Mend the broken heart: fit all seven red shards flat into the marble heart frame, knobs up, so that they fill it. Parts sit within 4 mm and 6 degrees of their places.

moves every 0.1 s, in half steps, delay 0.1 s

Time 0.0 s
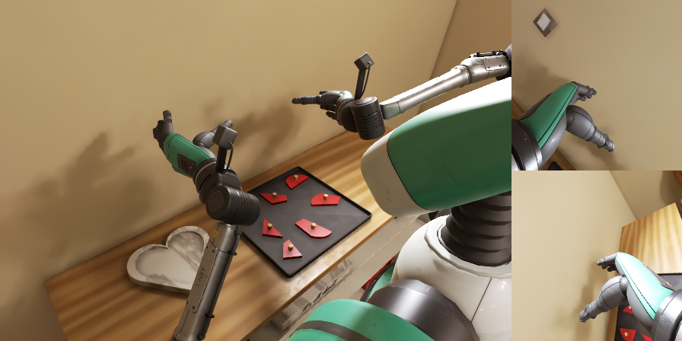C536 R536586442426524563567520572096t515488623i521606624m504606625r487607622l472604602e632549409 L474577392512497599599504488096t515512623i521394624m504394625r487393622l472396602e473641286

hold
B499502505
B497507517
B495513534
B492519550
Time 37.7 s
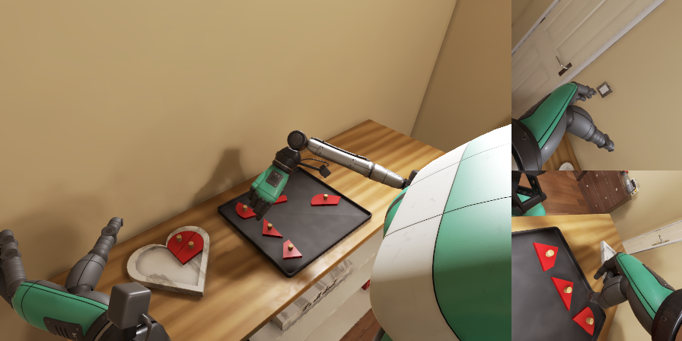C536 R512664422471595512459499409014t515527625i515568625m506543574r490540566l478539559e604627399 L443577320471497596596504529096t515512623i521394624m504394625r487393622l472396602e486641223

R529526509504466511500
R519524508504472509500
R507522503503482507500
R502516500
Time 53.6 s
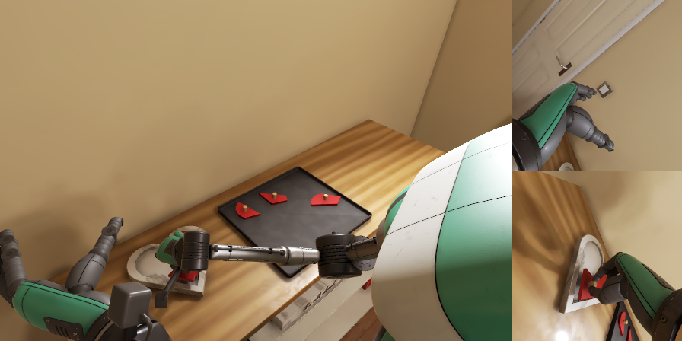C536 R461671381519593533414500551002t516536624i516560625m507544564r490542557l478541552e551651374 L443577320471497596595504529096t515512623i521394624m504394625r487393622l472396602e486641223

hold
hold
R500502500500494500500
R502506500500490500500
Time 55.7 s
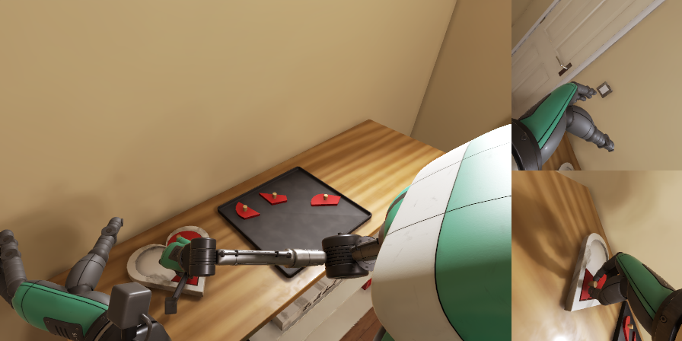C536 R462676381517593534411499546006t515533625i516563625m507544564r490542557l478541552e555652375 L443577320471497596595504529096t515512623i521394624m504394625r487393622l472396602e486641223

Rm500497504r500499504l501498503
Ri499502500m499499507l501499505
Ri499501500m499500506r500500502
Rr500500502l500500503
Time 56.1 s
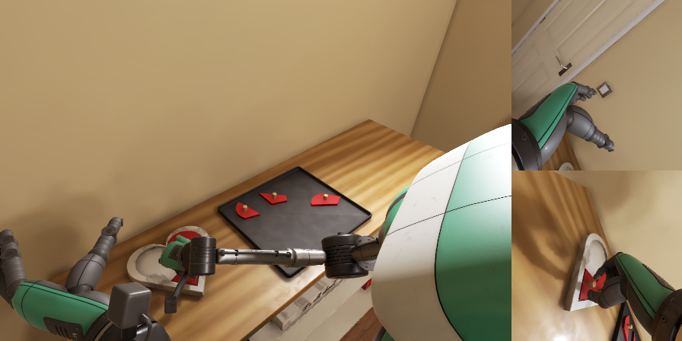C536 R462675381516593534411499546013t515527624i515567626m506542569r490541561l479539556e555652375 L443577320471497596595504529096t515512623i521394624m504394625r487393622l472396602e486641223

R502492500m500501503r500500502
R502478500r500500502l500500502
R505460505498504500500m500500502r500500502
R510448514493510503500m500500502r500500502
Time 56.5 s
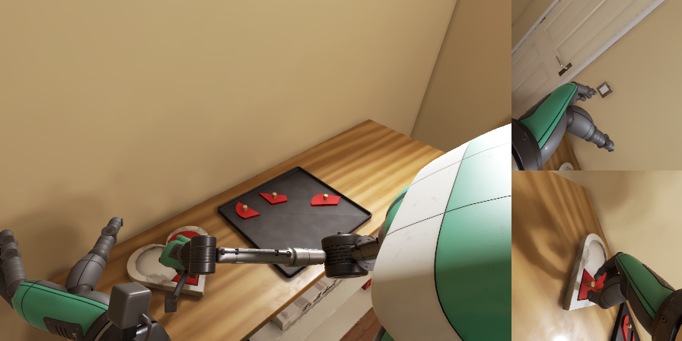C536 R462674381517593534411499546014t515527624i515568626m506543573r490541563l478539558e555652375 L443577320471497596595504529096t515512623i521394624m504394625r487393622l472396602e486641223

R522448533489520506500r500500502
R539456554486528510500
R550468570484532511500r500499501
R555480575483532513500
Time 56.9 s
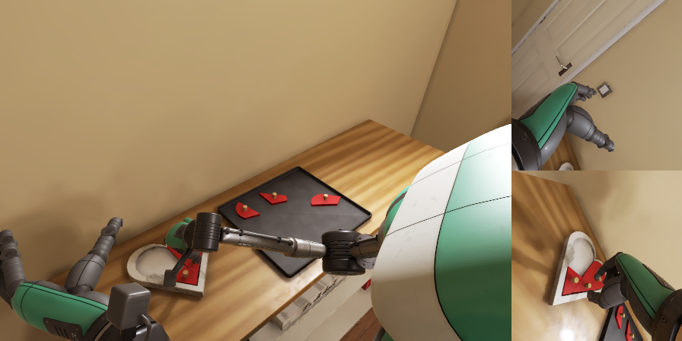C536 R467664388516596524419499559014t515527624i515568626m506543574r490541565l478539559e557651378 L443577320471497596596504529096t515512623i521394624m504394625r487393622l472396602e486641223

R559488578483532513500
R559492578485534514500
R559494578485534514500
R559498578487534516500
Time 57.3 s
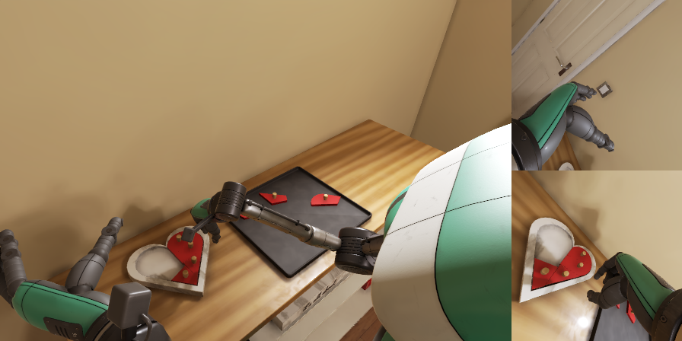C536 R479661403510599510435499576014t515527624i515568626m506543574r490540566l479539559e567652380 L443577320471497596596504529096t515512623i521394624m504394625r487393622l472396602e486641223

R559500578489532516500
R559500578488532518500e549504501
R559498576490532519500
R559500576490534519500
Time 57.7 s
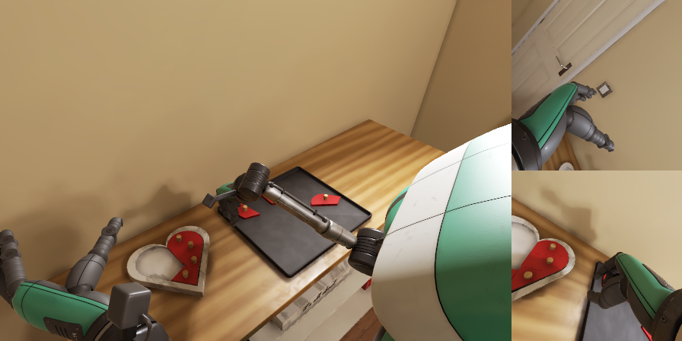C536 R489661416500600501451500587014t515527624i515568626m506543574r490540566l479539559e574653379 L443577320471497596596504529096t515512623i521394624m504394625r487393622l472396602e486641223

R559500574492534519500
R559500574492532519500
R559502574494532519500
R559504574496534520500
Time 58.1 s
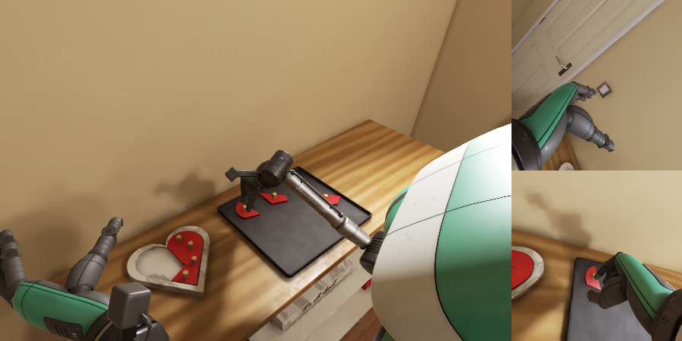C536 R501661433484599496474500597014t515527624i515568626m506543574r490540566l479539559e582655376 L443577320471497596596504529096t515512623i521394624m504394625r487393622l472396602e486641223

R559506574498534520500
R559508574498534520500
R560514572500532520500
R558522570500532520500
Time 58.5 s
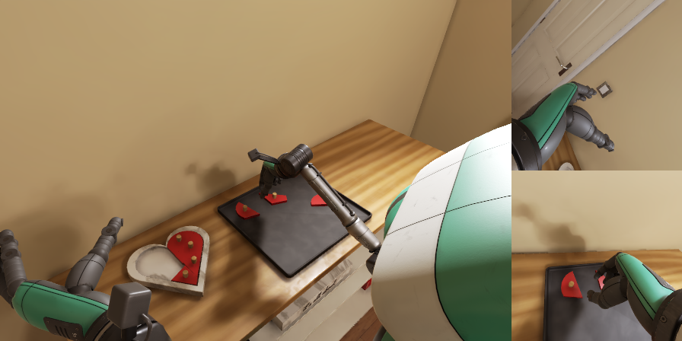C536 R513662448470595499498500600014t515527624i515568626m506543574r490540566l479539559e585657373 L443577320471497596595504529096t515512623i521394624m504394625r487393622l472396602e486641223

R550528558503530519500
R535534541503526517500
R518534522502518511500
R506524509e506504489
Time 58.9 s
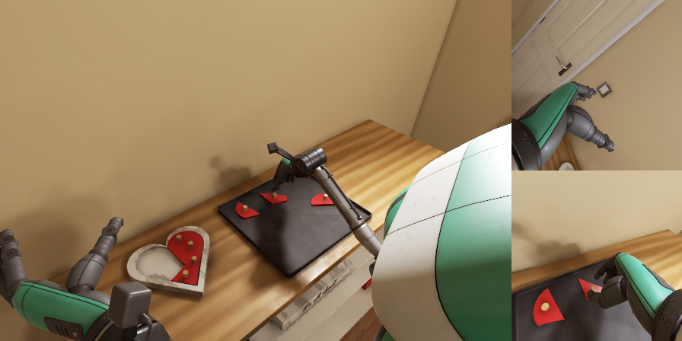C536 R521668459458591507516500599014t515527624i515568626m506543574r490540566l479539559e585659368 L444577320471497596595504529096t515512623i521394624m504394625r487393622l472396602e486641223

R502514502
R500506500
hold
hold
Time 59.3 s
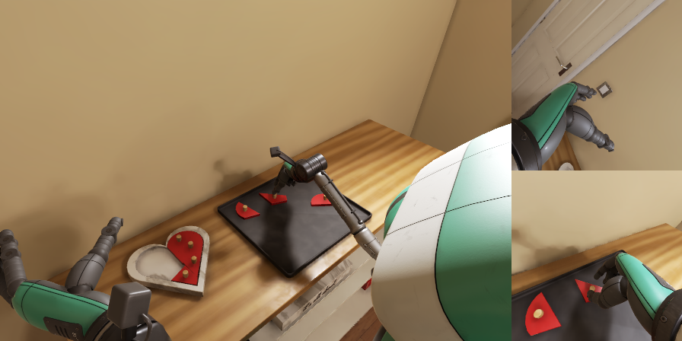C536 R522671459458590508518500598014t515527624i515568626m506543574r490540566l479539559e586659368 L444577320471497596595504529096t515512623i521394624m504394625r487393622l472396602e486641223

hold
hold
R500508500
R500516502
R500524502
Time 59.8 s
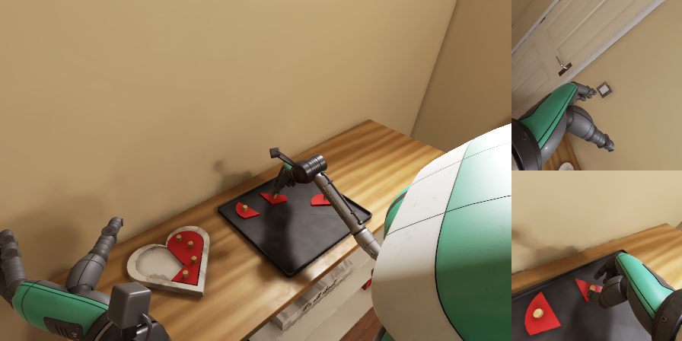C536 R522672459458590508518500598014t515527624i515568626m506543574r490540566l479539559e586659367 L443577320471497596595504529096t515512623i521394624m504394625r487393622l472396602e486641223

R500524502t500503500i500497500
R500520500t499505500i500494500
R500514500
R502510500t500505500i501494500
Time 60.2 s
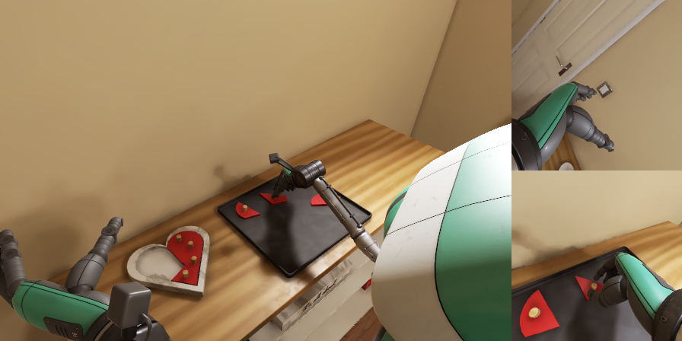C536 R521676460458590508518500598008t515531624i515563626m506543574r490540566l479539559e586660366 L443577320471497596595504529096t515512623i521394624m504394625r487393622l472396602e486641223

Rt500505500i501494500
R500502500i500494500
Ri500496500
Rt501504498i501495498m500500499
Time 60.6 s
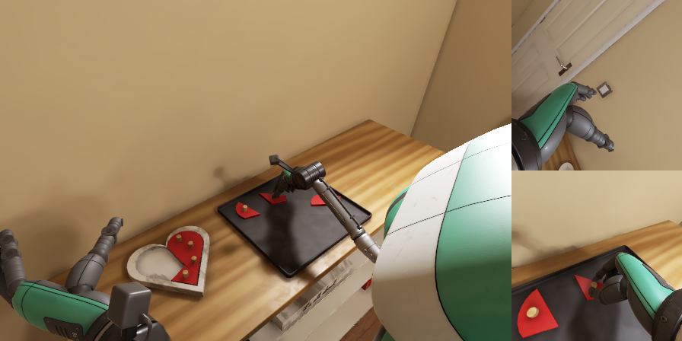C536 R522677460458590508518500598003t515533625i516559626m506543574r490540566l479539559e586660366 L443577320471497596595504529096t515512623i521394624m504394625r487393622l472396602e486641223

Rt501507498i501492497m500500497r500500497l500500497
Rl501500497
R500494500t500509498i501492498m500500497r500500497
R502488500m500500497r500500497l501501498
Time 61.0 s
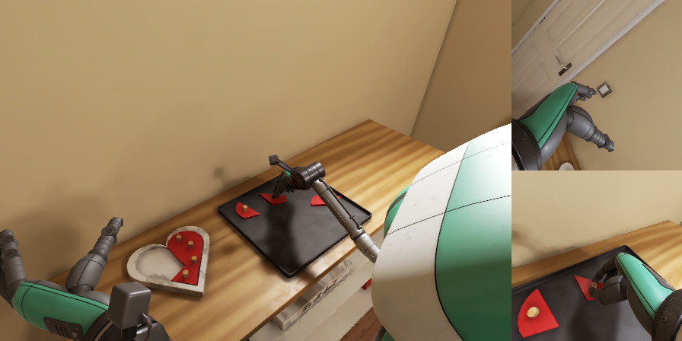C536 R521677460458590508518500598002t515534624i516558626m506544572r490540563l479539557e586660366 L443577320471497596595504529096t515512623i521394624m504394625r487393622l472396602e486641223

R500472500t501509498m500500497l500500498
R496454497500496500500
R483440483500492500500t501508498m500500497r500501497l500500498
R461436460500486500500
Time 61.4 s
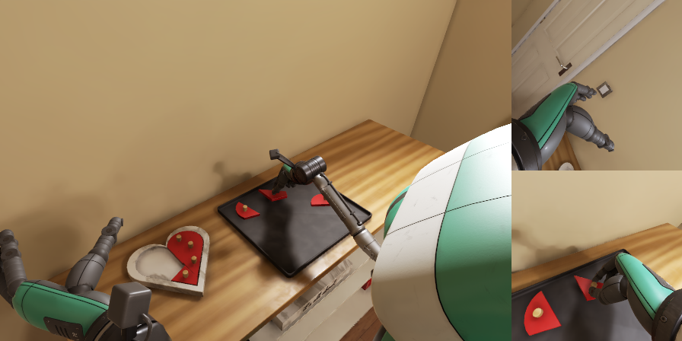C536 R520669459458590507516500599002t515535625i516558626m506544568r490540560l479540554e585659368 L443577320471497596595504529096t515512623i521394624m504394625r487393622l472396602e486641223

R440448438500482500500
R428464428500480500500m500500497r499501499l500501499e486502501
R425480423500480500500e485504495
R423486423500480502500e481504492
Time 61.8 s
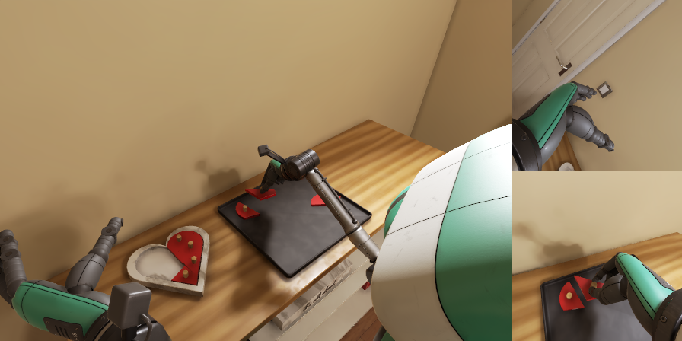C536 R507661445457590502504499600002t515534625i516558626m507544565r490541558l478541553e582659368 L443577320471497596595504530096t515512623i521394624m504394625r487393622l472396602e486641223

R423492421500478502500e478504490
R423496421500478500500e475504491
R423498421500480500500e473504493
R421498422498480500500
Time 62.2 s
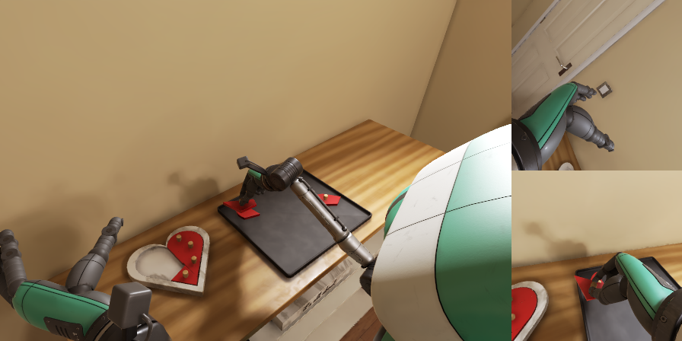C536 R492660429457590496489499599002t515534625i516558626m507544565r490541558l478541553e577660366 L443577320471497596595504530096t515512623i521394624m504394625r487393622l472396602e486641223

R423500421498480502500
R423498421500480502500
R423500421500480500500
R423500423500480500500
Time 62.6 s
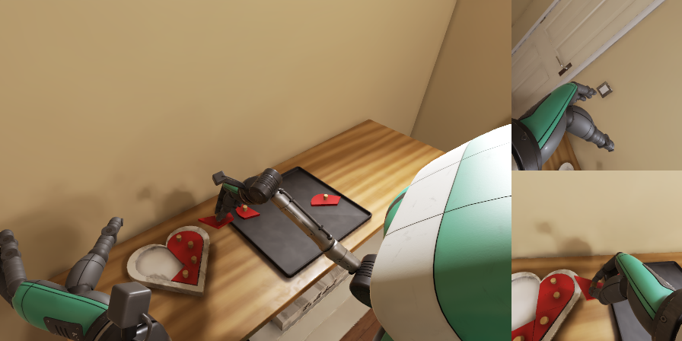C536 R478661415458590491478500597002t515534625i516558626m507544565r490541558l478541553e572661365 L443577320471497596595504530096t515512623i521394624m504394625r487393622l472396602e486641223

R423500423500480500500
R423502421500480502500
R423506421500478502500e463492501
R423512421500478500500e469486515
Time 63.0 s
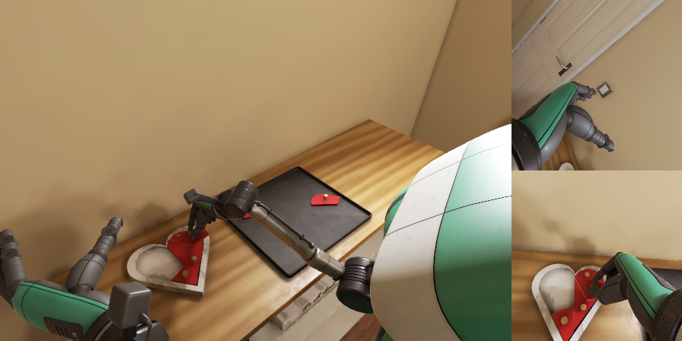C536 R462661399460590485465500594002t515534625i516558626m507544565r490541558l478541553e563660363 L443577320471497596595504530096t515512623i521394624m504394625r487393622l472396602e486641223

R433520433500482500500e473488513
R449532448500486500500
R469538468498490502500
R486534485
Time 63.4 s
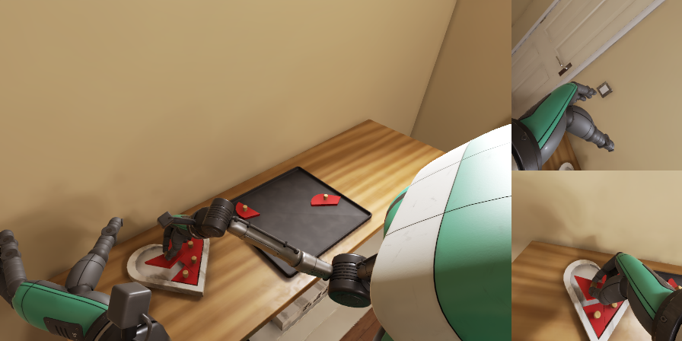C536 R449667386462590480453500588002t515534625i516558626m507544565r490541558l478541553e557658363 L443577320471497596595504530096t515512623i521394624m504394625r487393622l472396602e486641223

R497524495
R502514500
R502506500
R500504502
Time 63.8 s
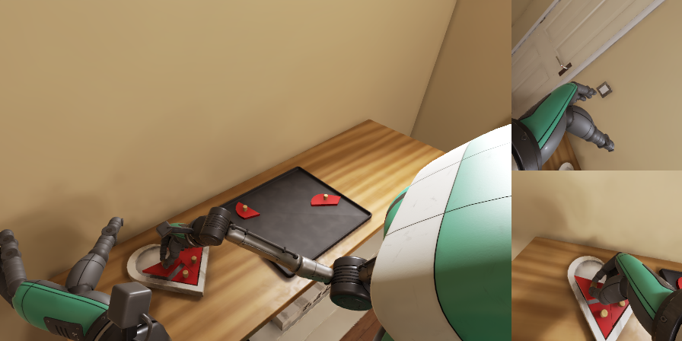C536 R449671386462590479452500588002t515534625i516558626m507544565r490541558l478541553e558659362 L443577320471497596595504529096t515512623i521394624m504394625r487393622l472396602e486641223

hold
R500500500
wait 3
R502502500500502500500
R504506501500504500500
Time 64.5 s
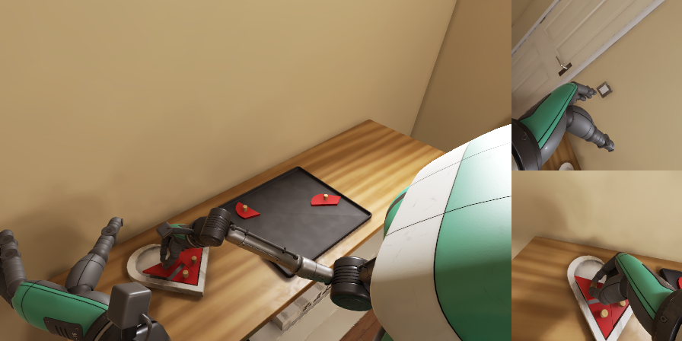C536 R449671386462590479453500588002t515534625i516558626m507544565r490541558l478541553e558659362 L443577320471497596595504529096t515512623i521394624m504394625r487393622l472396602e486641223

R504510501
R502512500
R502514498
R502514498
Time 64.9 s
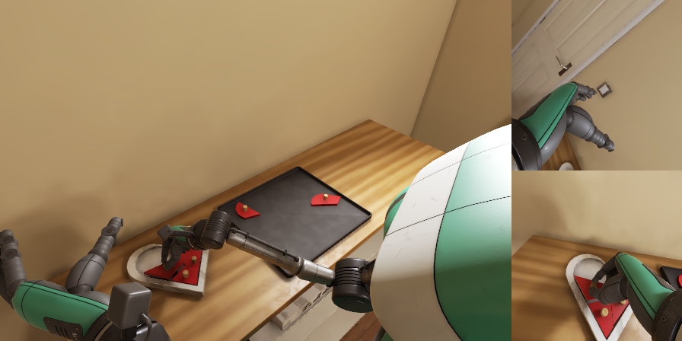C536 R450674386461590480454500589002t515534625i516558626m507544565r490541558l478541553e559660362 L443577320471497596595504529096t515512623i521394624m504394625r487393622l472396602e486641223

R505510497
R505506497500498500500
R505504497
hold
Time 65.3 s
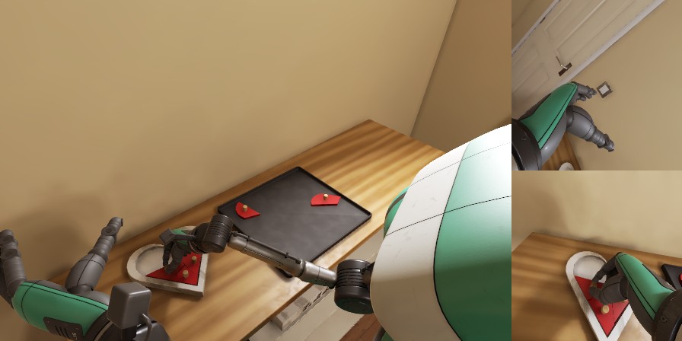C536 R450675385462590480453500588002t515535625i516558626m507544565r490541558l478541553e561660361 L443577320471497596595504529096t515512623i521394624m504394625r487393622l472396602e486641223

hold
R500500500
hold
hold
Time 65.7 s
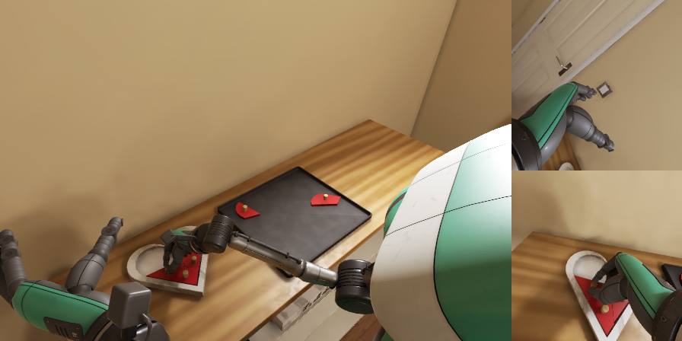C536 R450676385462590480453500588002t515535625i516558626m507544565r490541558l478541553e561660361 L443577320471497596595504529096t515512623i521394624m504394625r487393622l472396602e486641223

R500500500t501504499i501496499
R500502500t500501500i500500501
Rt500499500i500501500
R500498498t500498500i500501499
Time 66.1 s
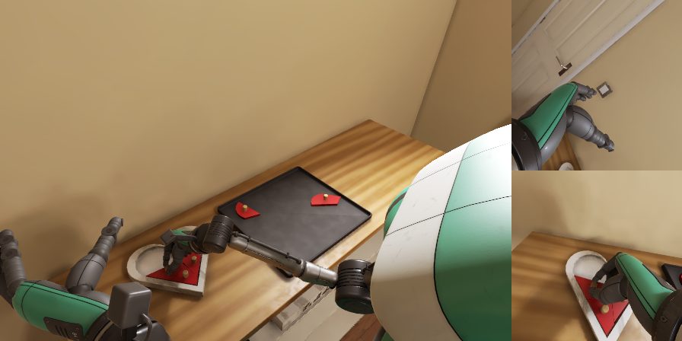C536 R450676385462590479453500588003t515534625i516560627m507544564r490541558l478541553e561660361 L443577320471497596595504529096t515512623i521394624m504394625r487393622l472396602e486641223

R500496500t500497500i500502499
R500494500t500497500i499503500
Rt500493500i499508500m500499503r500500502l500499502
Rt500495500m500498504r500498503l500499504
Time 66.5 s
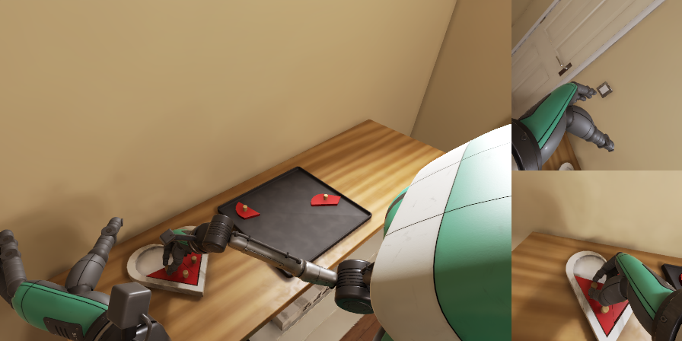C536 R450675385462590479453500588009t514530625i515563626m507544565r490541558l478541553e561660361 L443577320471497596595504529096t515512623i521394624m504394625r487393622l472396602e486641223

Rm500500507r500499506
Ri500501499l500500503
Rt501500500
R500490500m500500502r500500502l501500502
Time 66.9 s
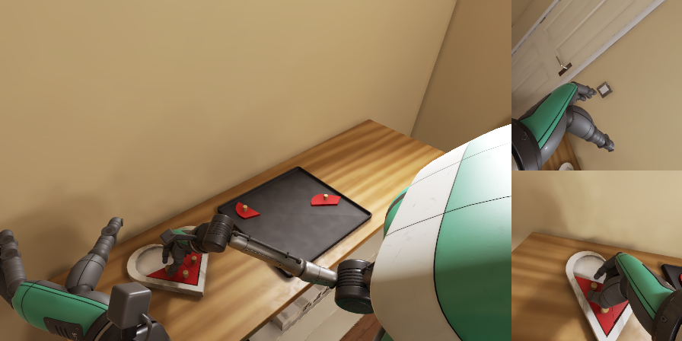C536 R450675385462590479453500588014t514526625i515568625m507543572r490540564l478540557e561660361 L443577320471497596595504529096t515512623i521394624m504394625r487393622l472396602e486641223

R500478500m500500502r500500502
R505460505m500500502
R515446517500502500500l500499501
R532444538500504500500
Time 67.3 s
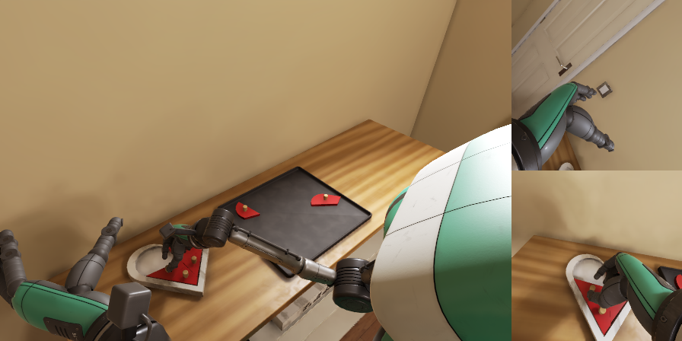C536 R451670386462590480453500588014t515527625i515568625m507543573r490540566l479540559e560660362 L443577320471497596595504529096t515512623i521394624m504394625r487393622l472396602e486641223

R551454564500506500500
R564470581500506500500
R571484588500506500500e552496536
R571492588500506500500
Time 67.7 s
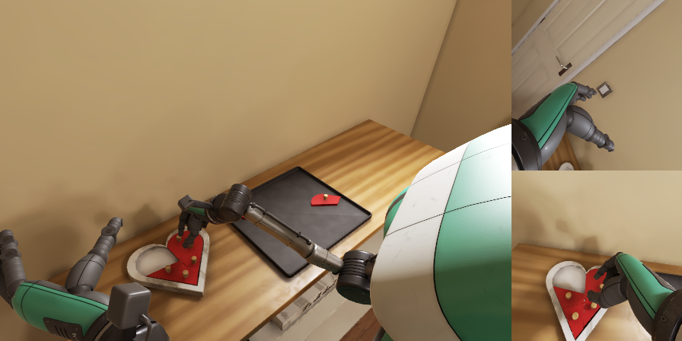C536 R461662399461590481457500590014t515527625i515568625m507543574r490540566l478539559e563659367 L443577320471497596596504529096t515512623i521394624m504394625r487393622l472396602e486641223

R571496588500506500500
R571498588500506500500
R573500589500506500500
R571502588500506500500
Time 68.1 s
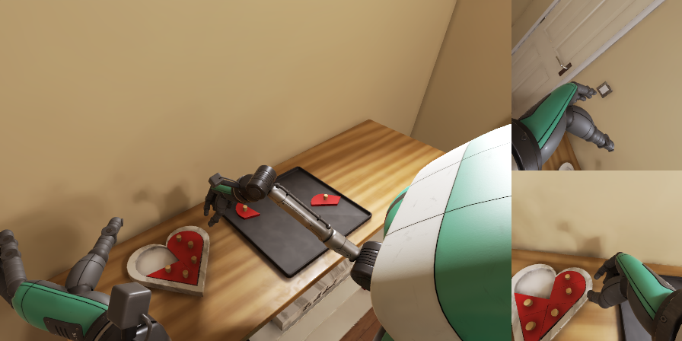C536 R477661419460590483461500592014t515527625i515568625m507543574r490540566l478539559e576657373 L443577320471497596596504529096t515512623i521394624m504394625r487393622l472396602e486641223

R571506588500506500500
R571512588500506500500
R571520588500506500500
R561526574500506500500
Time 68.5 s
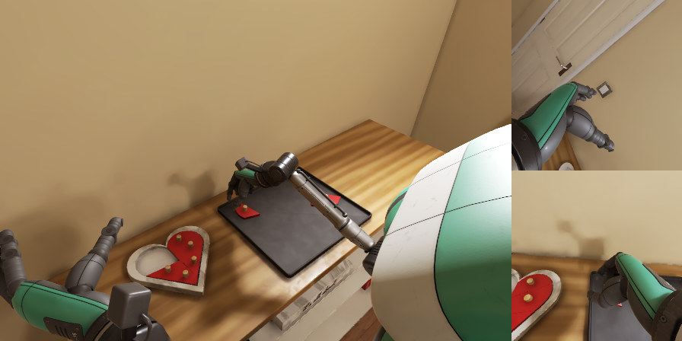C536 R492663436459590484464500593014t515527625i515568625m507543574r490540566l478539559e584656376 L443577320471497596596504529096t515512623i521394624m504394625r487393622l472396602e486641223

R543534555500506500500
R525536531
R510528512
R504516501
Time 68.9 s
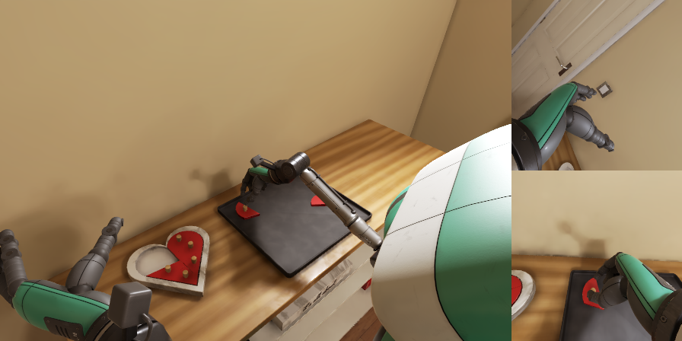C536 R498669444458590485467500594014t515527625i515568625m507543574r490540566l478539559e587655376 L443577320471497596595504529096t515512623i521394624m504394625r487393622l472396602e486641223

R500508498
hold
hold
hold
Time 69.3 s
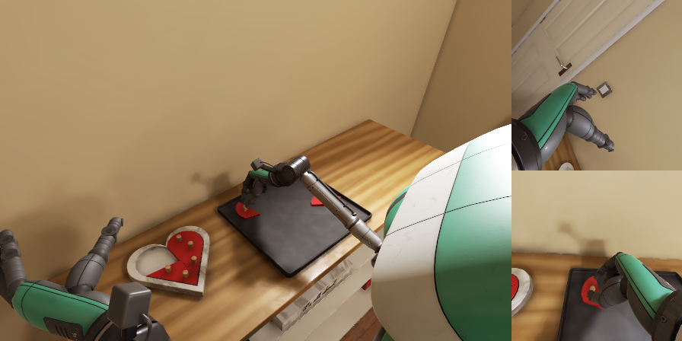C536 R498671444458590485467500594014t515527625i515568625m507543574r490540566l478539559e587656375 L443577320471497596595504529096t515512623i521394624m504394625r487393622l472396602e486641223

hold
hold
hold
R498498500
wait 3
R500508500
R500516500
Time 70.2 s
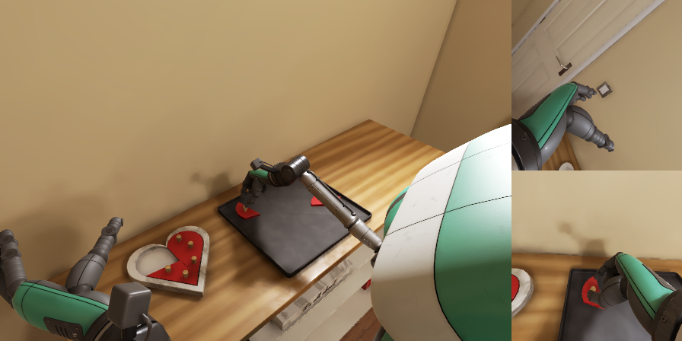C536 R498671444458590485467500594014t515527625i515568625m507543574r490540566l478539559e587656375 L443577320471497596595504529096t515512623i521394624m504394625r487393622l472396602e486641223

R498524500
R498524500t500504499i500498500
R500522500t500506499i500496500
R500516500t500506500
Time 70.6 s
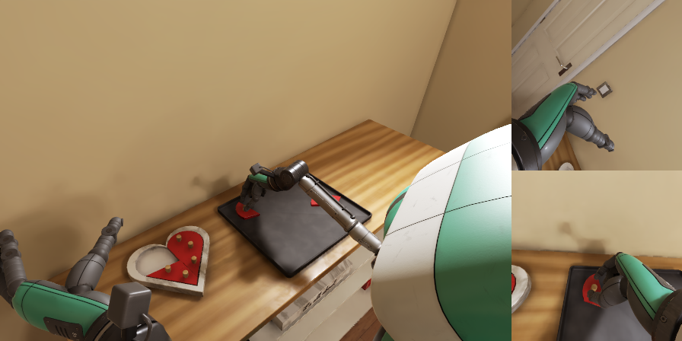C536 R497676444458590485467500594010t515529624i515566625m507543574r490540566l478539559e587656374 L443577320471497596595504529096t515512623i521394624m504394625r487393622l472396602e486641223

R500508500i500496500
R500504500t500503500i500496500
Rt500504500i501496500
Rt500505500i501496500
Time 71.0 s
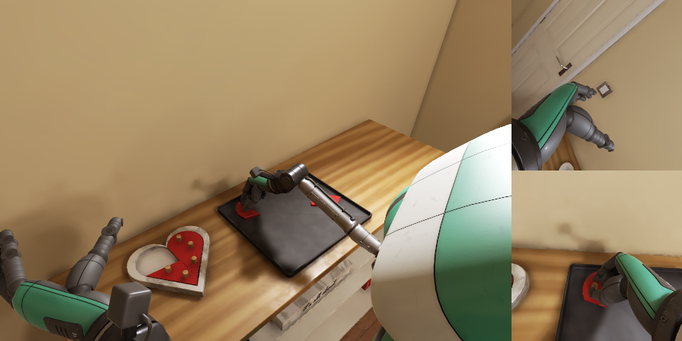C536 R497677444458590485467500594003t515534624i515561625m507543574r490540566l478539559e587657373 L443577320471497596595504529096t515512623i521394624m504394625r487393622l472396602e486641223

R500500500i501496500
Rt500502499i500498499
Rt500504498i500496498m500500498r500500498l501500498
Rt500505498m500500497r500500497
R500498500t500506498i500494499m500500497l501500497
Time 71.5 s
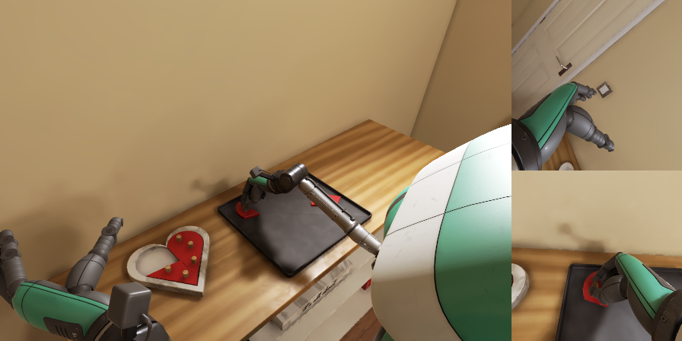C536 R497677444458590485467500594001t515536624i516560625m507543573r490540565l479539558e587657373 L443577320471497596595504529096t515512623i521394624m504394625r487393622l472396602e486641223

R500492500m500500497r500500497
R500480500i501494499m500500497r500500497l500500498
R498462498m500500497l500501498
R491444492502498500500t501506499m500500497r500501498
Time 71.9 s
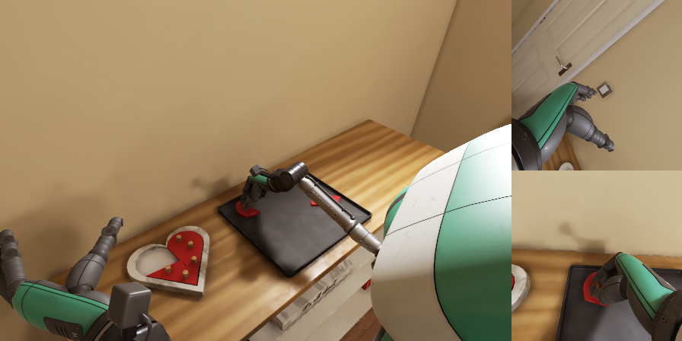C536 R497674444458590485467500594000t515536624i516560626m507544569r490540561l479539555e587656374 L443577320471497596595504529096t515512623i521394624m504394625r487393622l472396602e486641223

R469438472500496500500r500501498l500501498
R446442451500494500500i501494498m500501498
R427456435500494500500r500501498
R420470428500492500500t501507498i501493498e456498506
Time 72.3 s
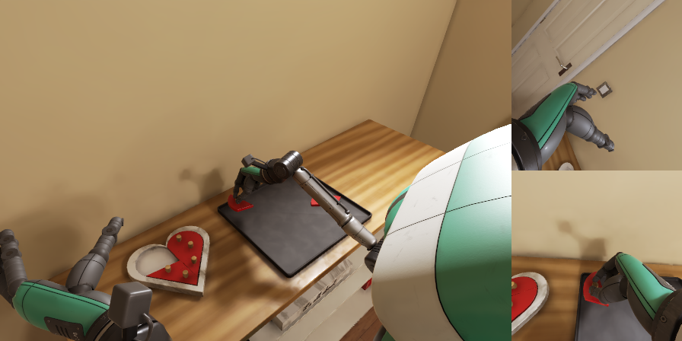C536 R490663438459590484464500593001t515536625i516559625m507544566r490541559l478540554e583655376 L444577320471497596595504530096t515512623i521394624m504394625r487393622l472396602e486641223

R416484425500492500500m500500499r500501499l500501499
R416490425500494500500r500501499
R416496425500494500500
R416496425500492502500
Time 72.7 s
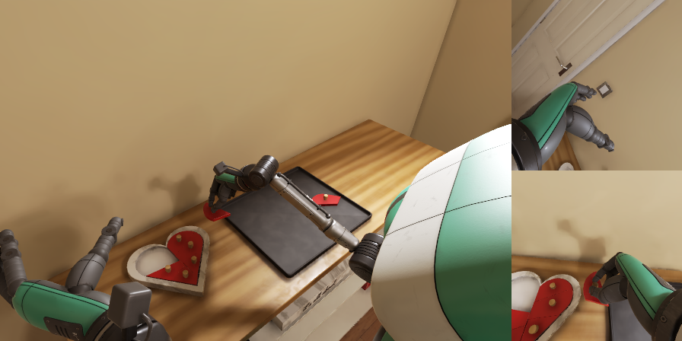C536 R471660421460590483460500592001t515536625i516559625m507545565r490542558l478541553e571655376 L443577320471497596595504530096t515512623i521394624m504394625r487393622l472396602e486641223

R416498425500492502500
R417500423500494500500
R417502423500494500500
R418504426500494500500
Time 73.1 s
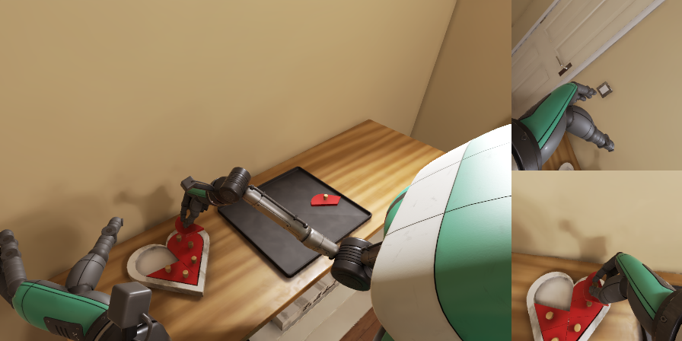C536 R456661408461590481456500590001t515536624i516559625m507544565r490542558l478541553e562655373 L443577320471497596595504530096t515512623i521394624m504394625r487393622l472396602e486641223

R418508426500492502500
R422514428500492502500
R436526441500494500500e462490487
R453536459500496500500e482488507
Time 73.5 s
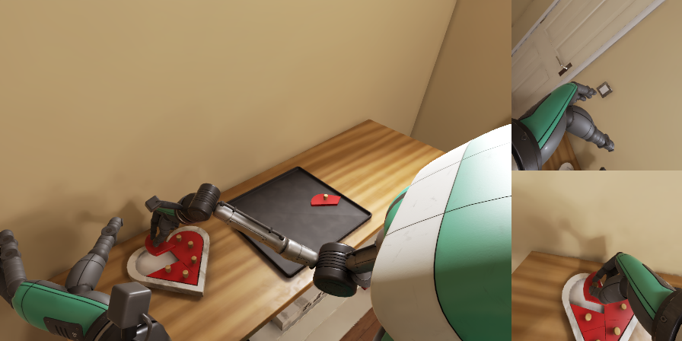C536 R440663394461590478451500587001t515536624i516559625m507544565r490542558l478541553e550654368 L443577320471497596595504530096t515512623i521394624m504394625r487393622l472396602e486641223

R477538480e500494512
R493530495
R502520500
R502510500
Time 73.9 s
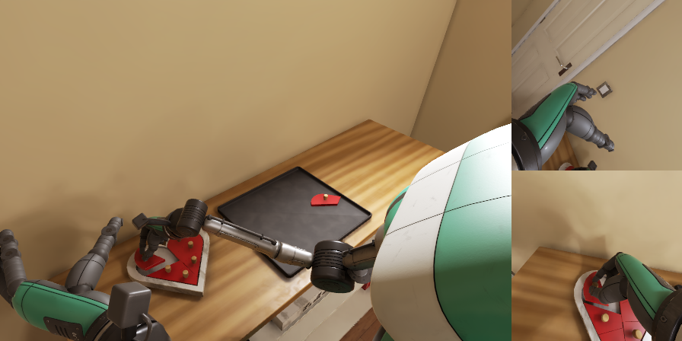C536 R436670390462590478450500587001t515536624i516559625m507544565r490542558l478541553e548653368 L444577320471497596595504529096t515512623i521394624m504394625r487393622l472396602e486641223

hold
R500502500
hold
hold
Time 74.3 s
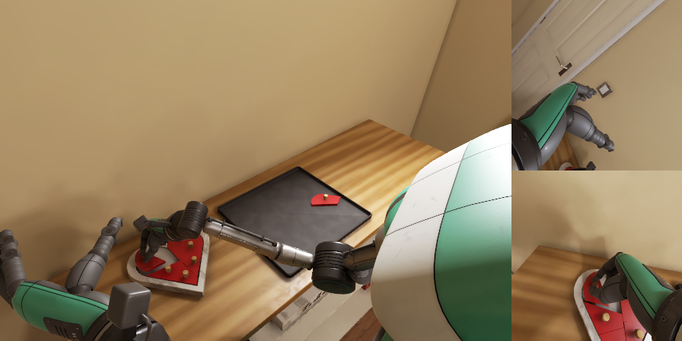C536 R436671390461590478450500587001t515536624i516559625m507544565r490542558l478541553e548653368 L443577320471497596595504529096t515512623i521394624m504394625r487393622l472396602e486641223

hold
R500500500500506500500
R500504500500510500500
R500510498
R500514498
